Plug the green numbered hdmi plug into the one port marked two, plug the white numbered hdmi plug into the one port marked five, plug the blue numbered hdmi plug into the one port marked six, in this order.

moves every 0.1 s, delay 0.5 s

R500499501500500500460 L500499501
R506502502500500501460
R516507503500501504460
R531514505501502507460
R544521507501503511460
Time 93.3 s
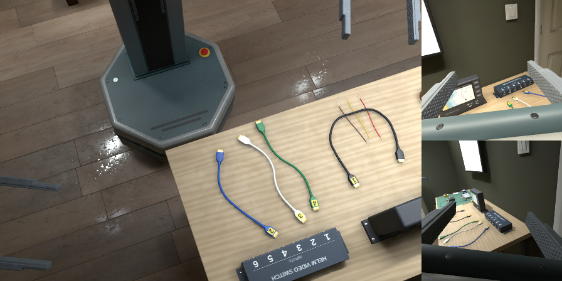C569 R435683278599507490488529405128e334701360 L593676372491507401400499509128e590723506

R554527508502504514476
R559529509502504516500
R562531510502504517500
R562531510502505519500
R562532510502505520500
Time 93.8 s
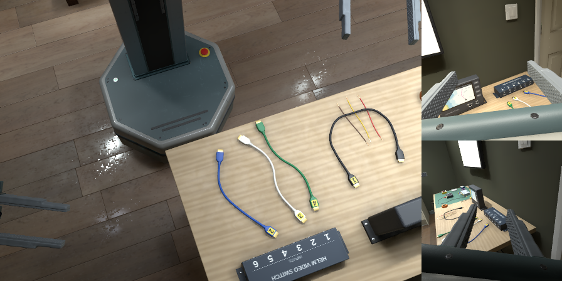C569 R443687279598514488485529405043e336701358 L593676372491507401400499509128e590723505

R561531509502505520500
R561531509502506521500
R561531509502506521500
R560531509502506522500
R559531509502506522500
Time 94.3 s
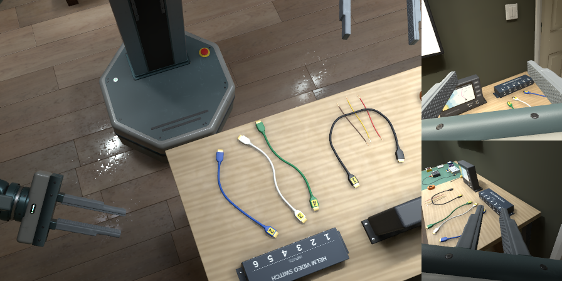C569 R465698282593534484474527407030e341697350 L593676372491507401400499509128e590723505

R559530509502506522500
R559530509502506521500
R559529509501505521500
R559529509501505520500
R558529510501505519500
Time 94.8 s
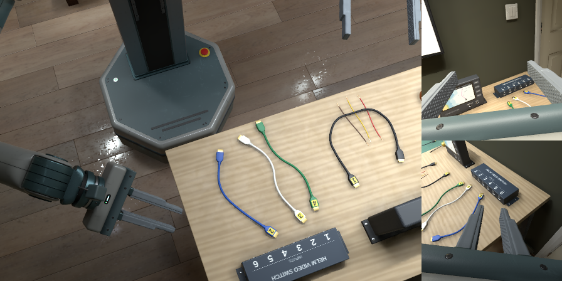C569 R490712285578560480461521410030e360695334 L593676372491507401400499509128e590723506

R558529510502505519500
R554532508502505517500
R549536504501504516500
R539541500501503512500
R530543496500502508500
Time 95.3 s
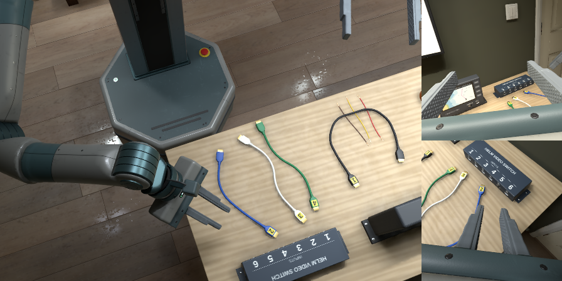C569 R517726289554581477449510415030e400694321 L593676372491507401400499509128e590723506

R520540493
R514535493
R507524494
R504513497500500500500
hold
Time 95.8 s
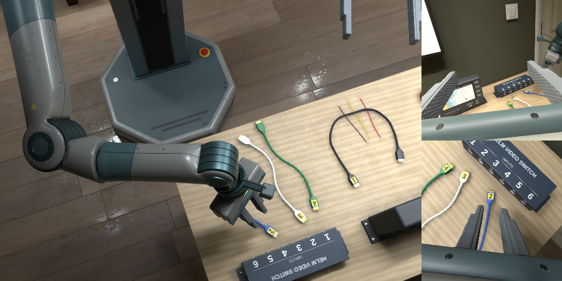C569 R536741290534591477444501417030e430692322 L593677372491507401400499509128e590723506

hold
hold
hold
hold
hold
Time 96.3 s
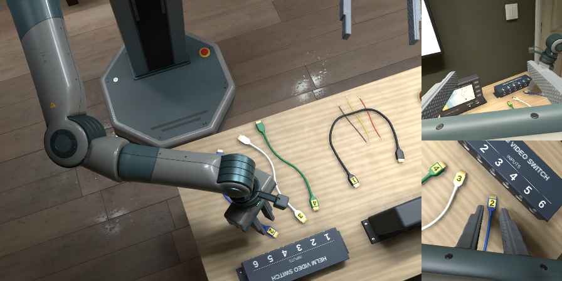C569 R540751288533592477443500418030e435695325 L593676372491507401400499509128e590723506

R498498501
hold
hold
R498499501
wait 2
R501506499
R504512497
R506517496500500499500
R507518496
R506516496
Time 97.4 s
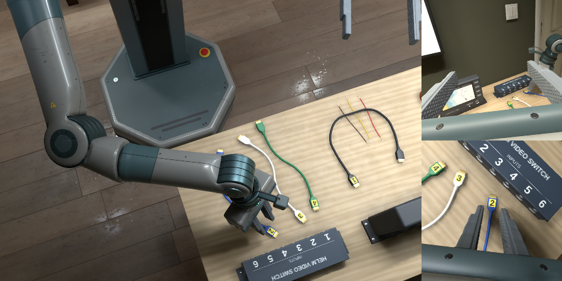C569 R540751288533592477443500418030e435695325 L593676372491507401400499509128e590723506

R504513497
R502508498
hold
hold
hold
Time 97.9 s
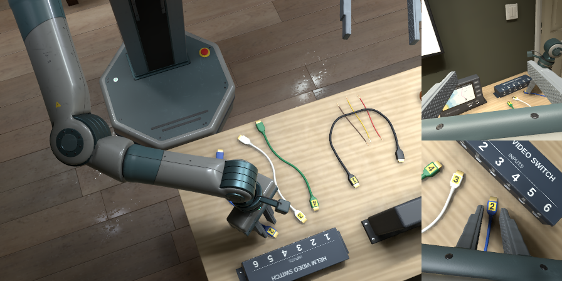C569 R542757286533592477443500418030e438697326 L593676372491507401400499509128e590723506

hold
hold
R499498500499500500470
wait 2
R499499501500500500500
R498498501
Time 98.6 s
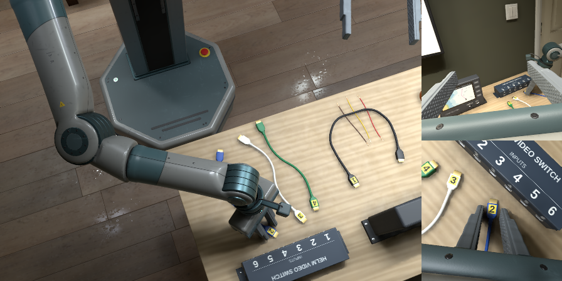C569 R543759286533591477443500418030e439698327 L593676372491507401400499509128e590723506

R494490499500503500500
R488481496500506500500
R475481492500513500500
R463488488500518500500
R456498486500521500500
R457505486500521500500
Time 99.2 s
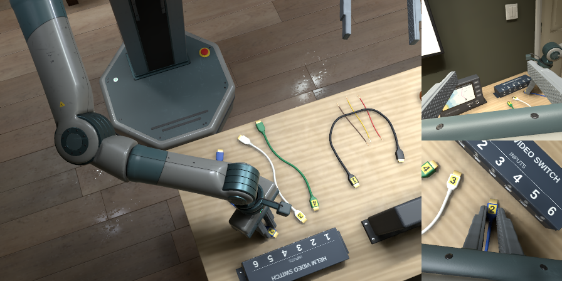C569 R543759286533591477443500418019e439698327 L593676372491507401400499509128e590723506

R469511490500515500500
R482515495500509500500
R492512498
R496507500500502500500
R498501500
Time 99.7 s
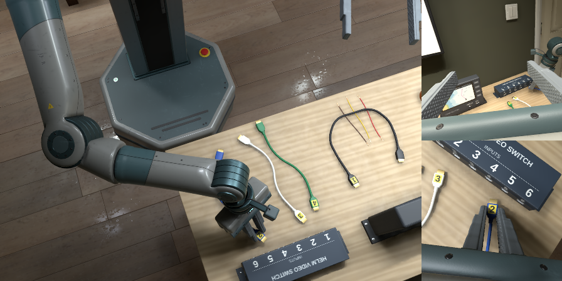C569 R531755282528591470428500431019e429698325 L593676372491507401400499509128e590723506

hold
hold
hold
hold
R499499501500500500511
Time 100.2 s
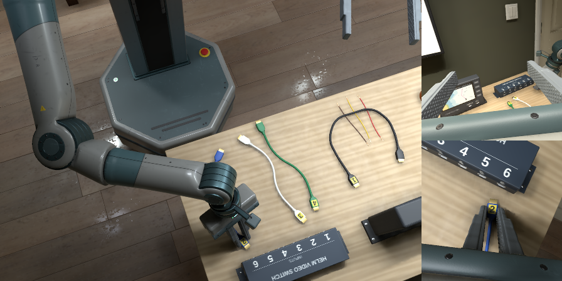C569 R525759280525591467420500439019e427701325 L593677372491507401400499509128e590723506

hold
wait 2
R498497501
R496489504
R495479508
R501471514500499500500
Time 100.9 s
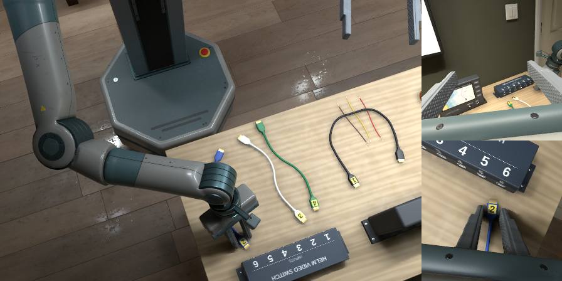C569 R525759280524591468420500440030e427701325 L593676372491507401400499509128e590723506

R512469520500498500500
R531476525500498500500
R547486528500497500500
R558493529500497500500
R562495529500496500500
R561496528
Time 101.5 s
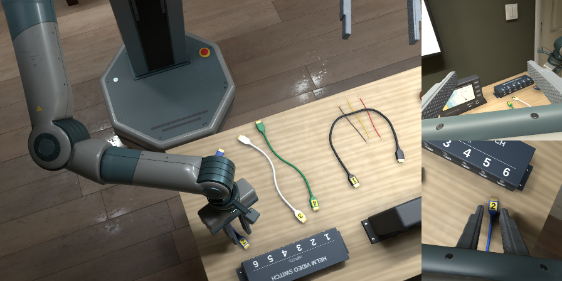C569 R525752283525591467421500439030e426698324 L593676372491507401400499509128e590723506

R557497526499497499500
R544503518
R530509509499498499500
R515509503
hold
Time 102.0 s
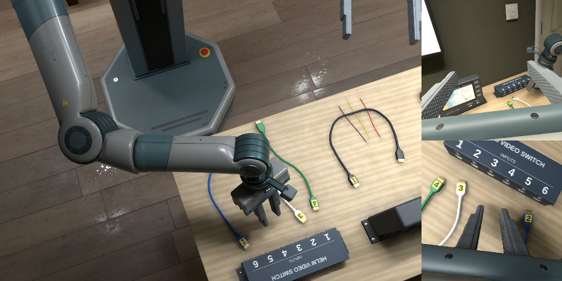C569 R547748294526592469423500436030e446695328 L593677372491507401400499509128e590723506

R501501500
hold
hold
R501506498
R503512496
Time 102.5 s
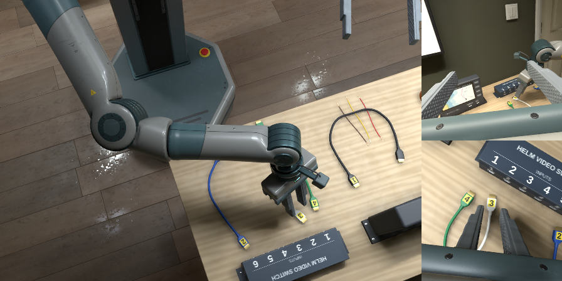C569 R560751298527591469425500434030e458694333 L593677372491507401400499509128e590723505

R504517495
R505516495
R504515495500500500500
R503512496
R501508497
hold
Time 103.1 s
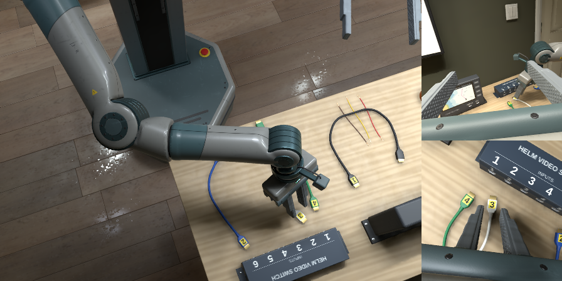C569 R561753297527591469425500434030e459695335 L593676372491507401400499509128e590723506

hold
hold
R499499501
hold
R499499501500500500470
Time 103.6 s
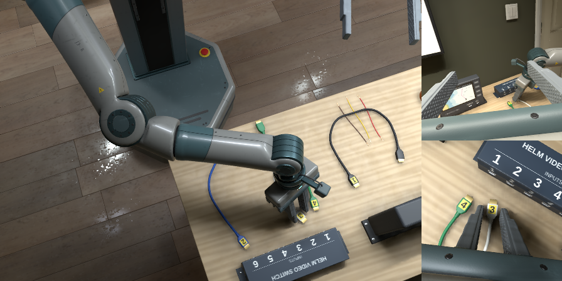C569 R563759295527591469425500434030e461696336 L593677372491507401400499509128e590723506

hold
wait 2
R498494500
R495485499500502500500
R486481493500506500500
R473484486500511500500e484500491
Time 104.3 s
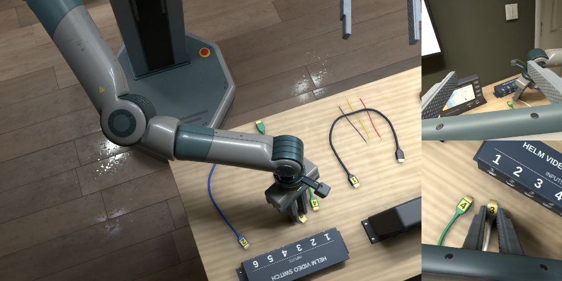C569 R563759295527591469425500434019e462696337 L593676372491507401400499509128e590723506

R465493481500513500500e479506491
R464502481500514500500
R472509486500511500500
R483513492500507500500
R491511496
R496507499
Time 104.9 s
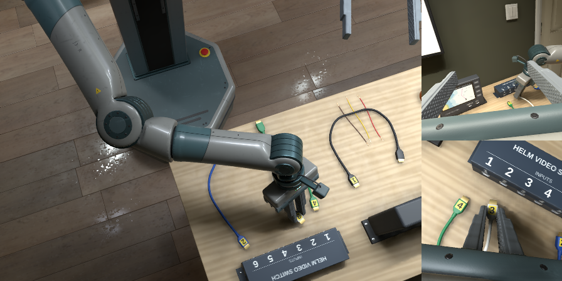C569 R558755293525591467420500439019e457696334 L593677372491507401400499509128e590723506

hold
hold
hold
hold
R499499501500500500511
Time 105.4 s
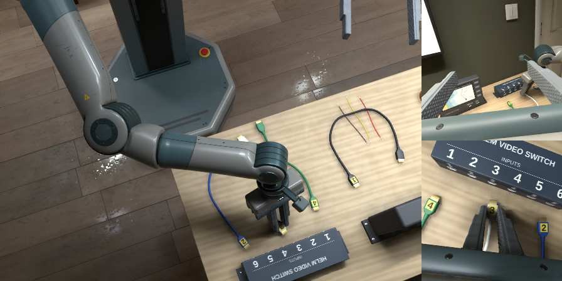C569 R549758288521591465414500449019e453699333 L593676372491507401400499509128e590723505

hold
hold
hold
R498493502
R495483506
R498474513500502500500
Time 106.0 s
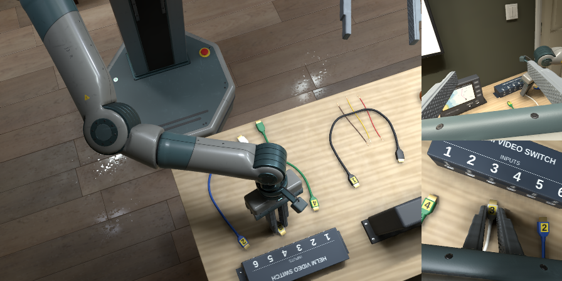C569 R549759288521591465414500449030e453699333 L593676372491507401400499509128e590723505

R507469522500506500500
R522473530500511500500
R538481536500515500500e550483521
R548489539500517500500e562473527
R552493540500518500500e567467533
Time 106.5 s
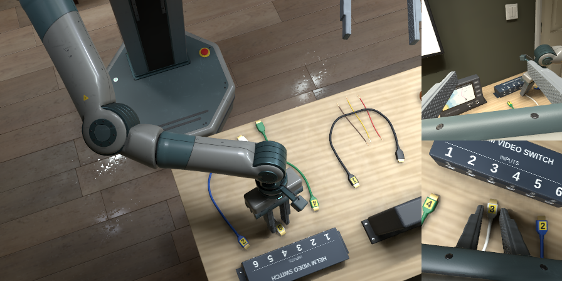C569 R549757289521591465414500449030e452698333 L593676372491507401400499509128e590723505

R545498532499515500500
R532505520499511500500
R519508509e528490523
Re515493512
R503502501500501499500
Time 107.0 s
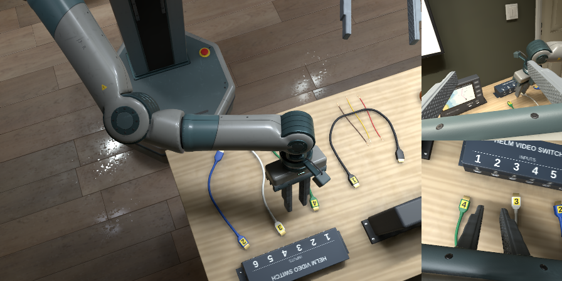C569 R563749303513591462406500467030e469690339 L593677372491507401400499509128e590723506

hold
hold
R499499501
R499500500
R499506498
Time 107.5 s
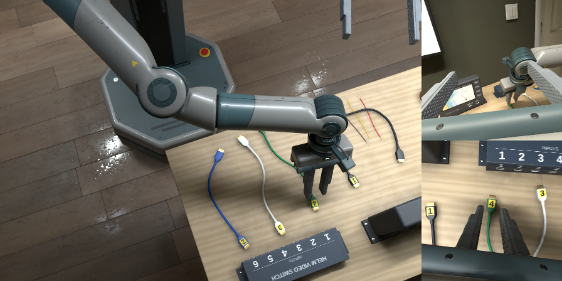C569 R572751307509591460403499476030e481685347 L593676372491507401400499509128e590723505

R500512495
R500516494
R500516493
R500514493
R500512494
hold
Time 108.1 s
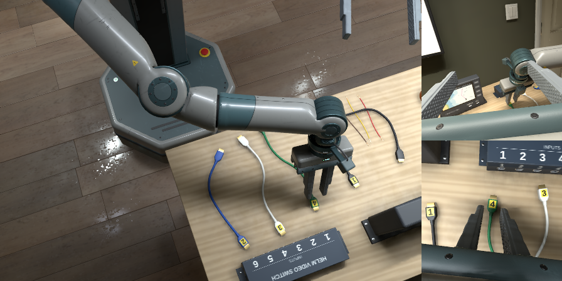C569 R572753307510591460403500477030e482686348 L593676372491507401400499509128e590723505

hold
hold
hold
R498499501500500500470
hold
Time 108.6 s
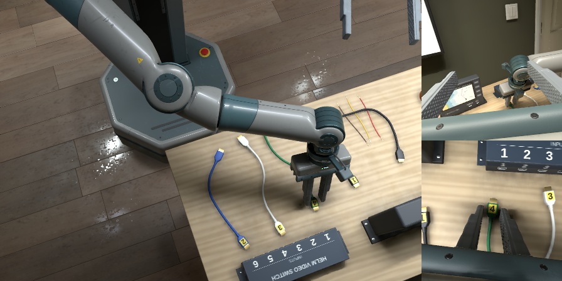C569 R573759304510591460403500477030e484687351 L593676372491507401400499509128e590723505

R499499501
hold
R499497500
R498489499
R494481496500498499500
R485479484500496499500
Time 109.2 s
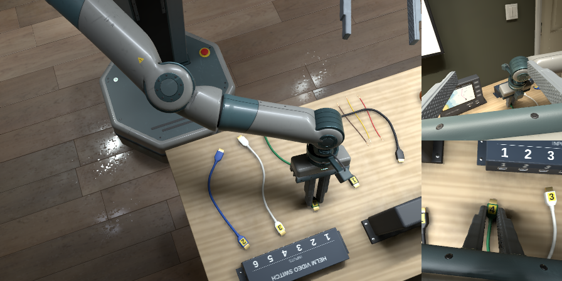C569 R573759304510591460403500477019e484687351 L593676372491507401400499509128e590723505

R475484472500493499500
R471494465500493500500
R474502466500493500500
R484507474
R493508482
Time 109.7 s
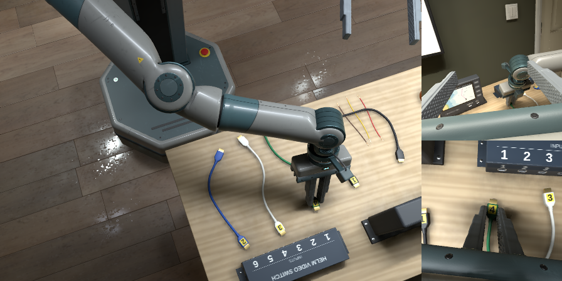C569 R573756303510591460403500476019e481686347 L593677372491507401400499509128e590723505

R499506488
R501503490
hold
hold
R499498499
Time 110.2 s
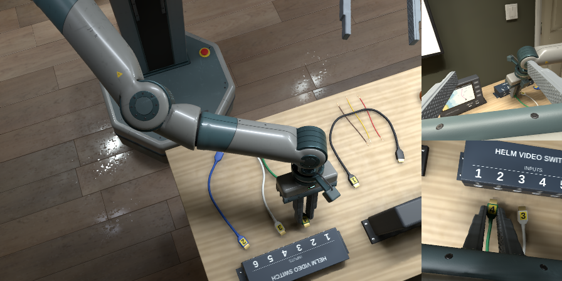C569 R564755291514591461405500467019e473686340 L593676372491507401400499509128e590723505

R499498500
hold
hold
R499498500
R499498499500499501500
